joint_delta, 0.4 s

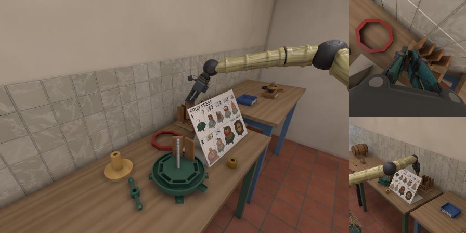R joints 117 39 58 82 109 50 7, 966 -228 217, 44 23 -87, 49 -87 1, 11. Torso joints 564. Base. Camera 301 409 575, 71 -54 -45, -62 -78 -2

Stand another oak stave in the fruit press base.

R483476564517558532359489 B500500500
